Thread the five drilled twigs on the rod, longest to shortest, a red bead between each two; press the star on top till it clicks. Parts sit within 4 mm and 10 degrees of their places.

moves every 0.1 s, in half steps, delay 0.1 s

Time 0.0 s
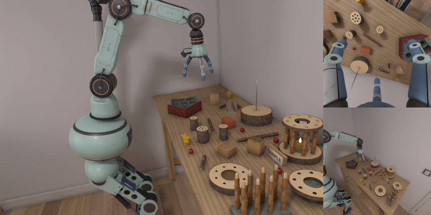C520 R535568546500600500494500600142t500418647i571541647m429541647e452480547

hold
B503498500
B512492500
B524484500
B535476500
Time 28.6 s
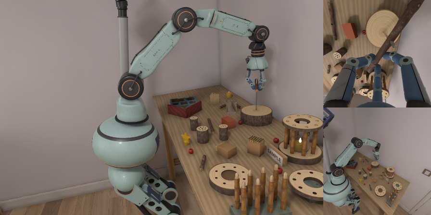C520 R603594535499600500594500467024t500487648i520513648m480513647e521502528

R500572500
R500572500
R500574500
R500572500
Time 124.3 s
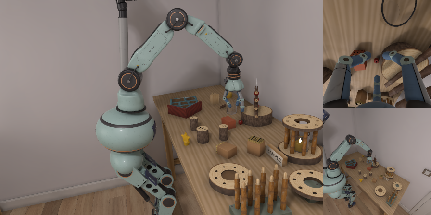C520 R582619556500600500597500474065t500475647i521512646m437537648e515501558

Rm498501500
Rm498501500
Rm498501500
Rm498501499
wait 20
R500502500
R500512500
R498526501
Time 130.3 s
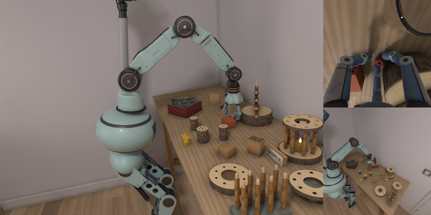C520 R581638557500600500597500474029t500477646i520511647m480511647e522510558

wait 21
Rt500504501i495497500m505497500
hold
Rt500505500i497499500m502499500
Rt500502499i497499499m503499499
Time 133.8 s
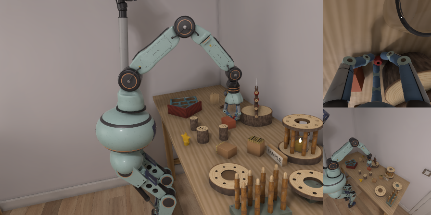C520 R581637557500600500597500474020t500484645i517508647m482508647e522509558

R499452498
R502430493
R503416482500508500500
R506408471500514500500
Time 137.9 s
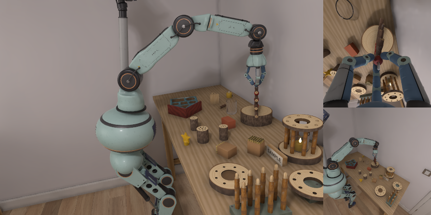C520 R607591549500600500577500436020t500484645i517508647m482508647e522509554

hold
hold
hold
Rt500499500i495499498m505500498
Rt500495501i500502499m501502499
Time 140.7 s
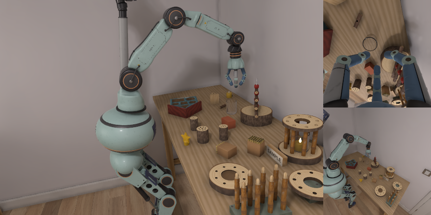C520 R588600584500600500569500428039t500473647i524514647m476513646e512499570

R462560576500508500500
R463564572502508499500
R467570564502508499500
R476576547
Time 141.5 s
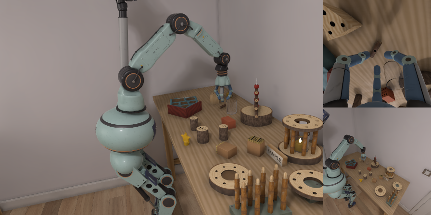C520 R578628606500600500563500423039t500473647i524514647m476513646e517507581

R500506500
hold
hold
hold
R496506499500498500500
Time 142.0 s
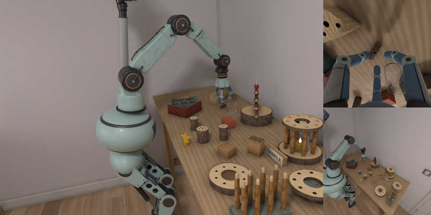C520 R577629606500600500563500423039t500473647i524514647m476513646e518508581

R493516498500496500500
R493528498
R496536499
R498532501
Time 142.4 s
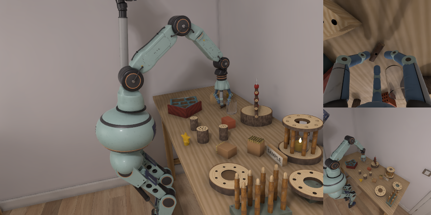C520 R576635605500600500565500424039t500473647i524514647m476513646e519510582

R500522500
R500516500
R500514500
R500508500
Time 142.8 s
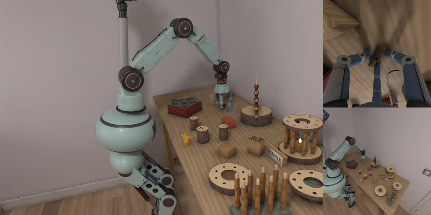C520 R576638605500600500565500424039t500473646i524514646m476513646e521512582

R500506500
hold
hold
R500500500
R498496501
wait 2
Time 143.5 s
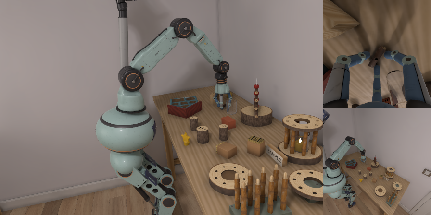C520 R576638605500600500565500424039t500472646i524514647m476514646e520512582

R500498500
hold
hold
hold
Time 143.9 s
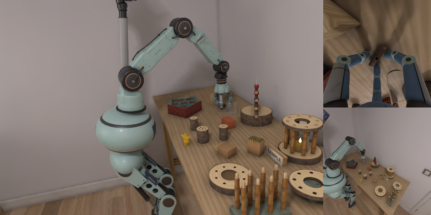C520 R576638605500600500565500424039t500472646i524514647m476514646e520512582

R500502500
hold
R500502500
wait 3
Rt500514500i494497500m506497500
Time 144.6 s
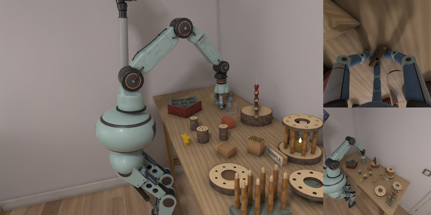C520 R576638605500600500565500424039t500472646i524514647m476514646e520512582

hold
hold
Rt500506500i497498500m503498500
Rt500508498i497496499m503496499
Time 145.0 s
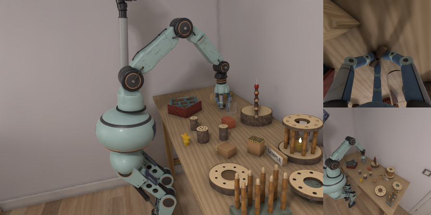C520 R576638605500600500565500424025t500484648i519513647m481512647e520512582

Rt500510497i496494498m504495499
Rt500512495i495492497m505493498
Rt500513494i495490497m506492498
Rt500514493i494488496m506490497
Rt500515491i494487495m506489495
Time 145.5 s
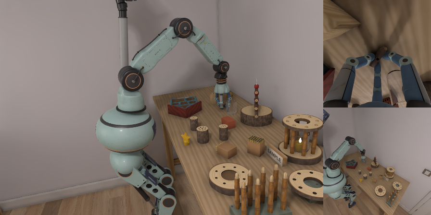C520 R576638605500600500565500424023t500485648i519512647m482512648e520512582

hold
hold
R500488500
R500472500
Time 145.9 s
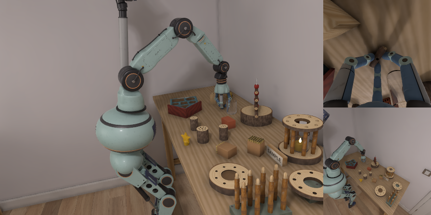C520 R576638605500600500565500424022t500485647i519511647m483511647e520511582

R502448499
R503428495
R508414483500498500500
R514408471500496500500
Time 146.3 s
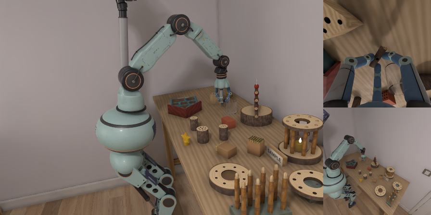C520 R576625605500600500565500424022t500484647i519511647m483511646e514504579

R523410458501490502500
R530418445501484502500
R535428435500482500500
R538432430500482500500
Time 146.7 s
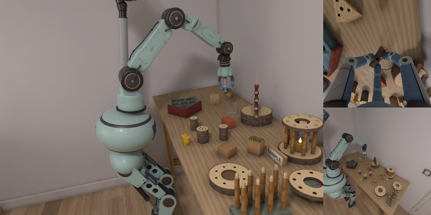C520 R582606594500600501571500430022t500484647i519511647m483511646e510497573

R539436428498482501500
R541438427498482501500
R539438428500482500500
R539438428500482500500
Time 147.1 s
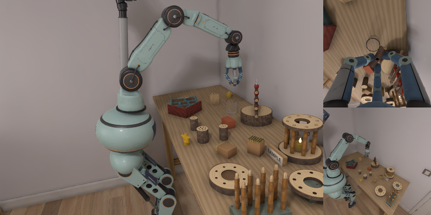C520 R590592579500600500580500440022t500485647i519511647m483511646e511497566

R539436426498482499500
R539440428498484499500
R539438428500484500500
R539440428500482500500
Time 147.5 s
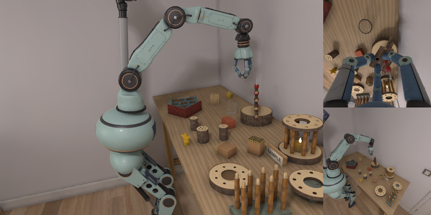C520 R599578563500600500587500451022t500485647i519511647m483511646e514500560

R540440425500482500500
R538450430498482501500
R531488443498486501500
R523528458500492500500
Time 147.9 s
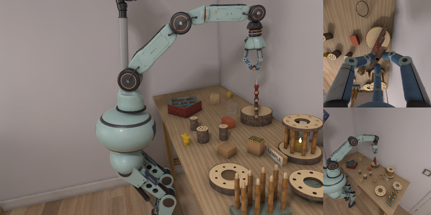C520 R607567547500600500593500464022t500485647i519511647m483511646e521509553

R514540477499496498500
R504532493
R498516501
R499504502500500500500
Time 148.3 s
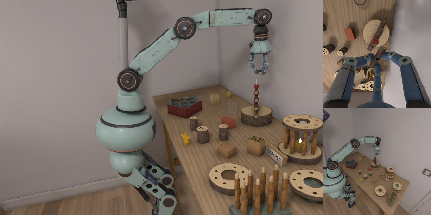C520 R610574543500600500594500466022t500485647i519511647m483511646e523511552

hold
hold
hold
R498504507
R493508512
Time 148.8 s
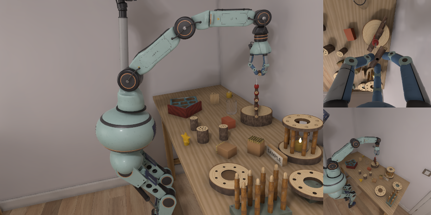C520 R610574543500600500594500466022t500485647i519511647m483511646e523511552

R490512515
R490516515
R495520510
R499520504
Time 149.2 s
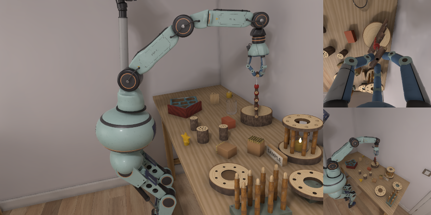C520 R608577546500600500594500466022t500485647i519511647m483511646e521508553

R501516502
R500514500
hold
R500504500
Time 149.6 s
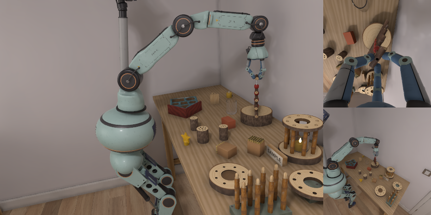C520 R608580546500600500594500466022t500484647i518511647m483511646e521509553

hold
hold
hold
R500506500
R500514500
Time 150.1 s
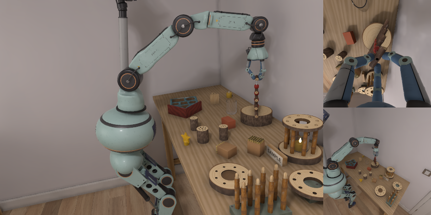C520 R608581546500600500594500466022t500484647i518511647m483511646e521509553

R500520500
R500524500
R500522500
R500514500
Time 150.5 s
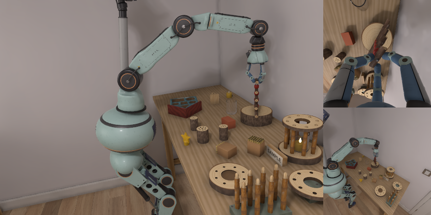C520 R608586546500600500594500466022t500484647i518511647m483511646e522509553

R500508500
hold
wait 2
Rt500501500i499500500m499500500
Rt500499500i499500500m501500500
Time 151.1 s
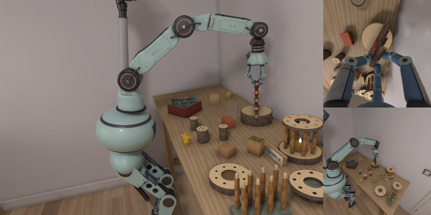C520 R608587546500600500594500466022t500484647i518511647m483511646e522510553

Rt500498500i502501500m498501500
Rt500497500i504501500m496501500
Rt500489499i509504500m491504500
Rm492503500
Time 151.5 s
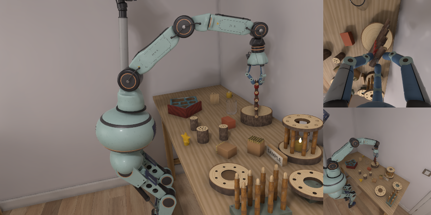C520 R608587546500600500594500466029t500480647i521513647m481513646e522510553

Rt500494499i503501499m497501500
Ri499499500m500499500
R500494500
R500482500
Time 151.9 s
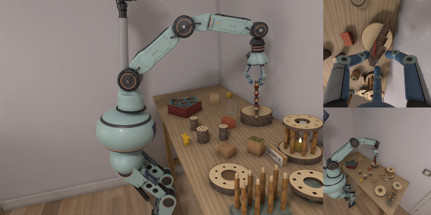C520 R608587546500600500594500466041t500472646i525515647m476515646e522509553

R498462501
R493438498
R483440492500508500500
R466472485500522500500
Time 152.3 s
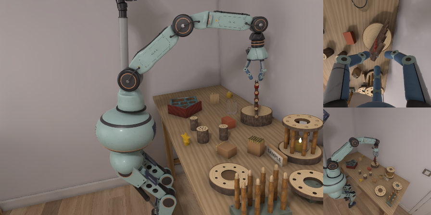C520 R607577546501600500594499466040t500472646i524514647m476514646e519506553

R451506481501530502500
R443520477500534500500
R441524476500536500500
R443524477501536502500
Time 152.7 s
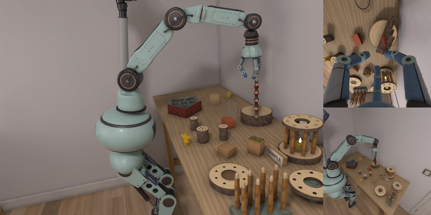C520 R596578541501600500583499445040t500472646i524514647m476514646e510496552

R448524478501534502500
R448524478500534500500
R443526477498536501500
R443526475498536501500
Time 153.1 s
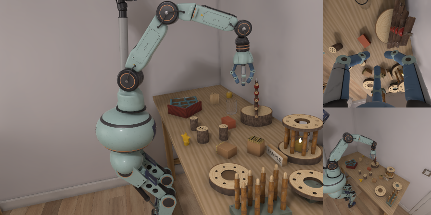C520 R584583537500600500566500425040t500472646i524514647m476514646e502490551

R441526476500534500500
R441526476501534502500
R436528475501536502500
R436528475500534500500
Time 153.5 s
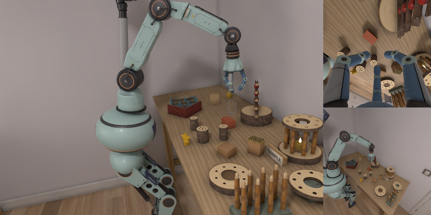C520 R571589531500600500543500410040t500472646i524514647m476514646e495485551

R436528473500534500500
R436530473500536500500
R438528475501536502500
R443524477499534502500
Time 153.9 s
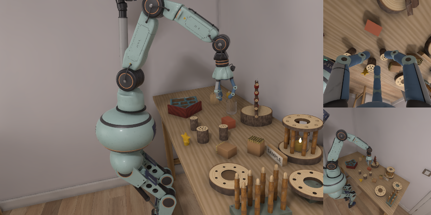C520 R556596525501600500518500402040t500472646i524514647m476514646e489482550

R446524479498534501500
R446524479500534500500
R443526477500536500500
R443526477500534500500
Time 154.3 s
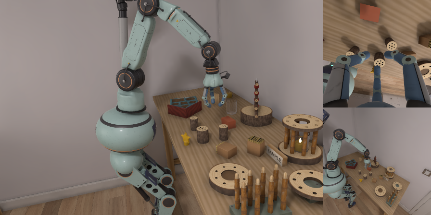C520 R544601520500600500492500400040t500472646i524514647m476514646e485480549

R441526476501534502500
R443526475501534502500
R440528474498536501500
R438526475498534501500
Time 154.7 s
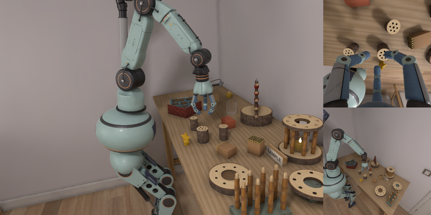C520 R531607515500600500465500406040t500472646i524514647m476514646e482480547

R438526475500534500500
R438528475500534500500
R438530475499534502500
R439528476499532502500
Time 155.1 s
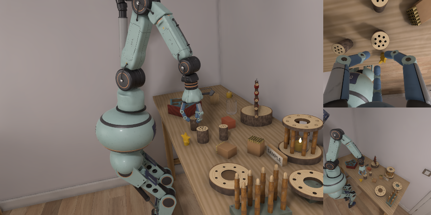C520 R518613509500600500442501418040t500472646i524514647m476514646e481480544

R450522479500526500500
R466514485500518500500
R481508493498510501500
R493504498
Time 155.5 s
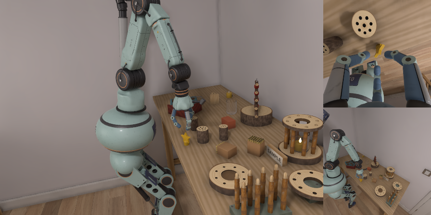C520 R508617505500600500429500430040t500472646i524514647m476514646e480480541

hold
hold
hold
hold
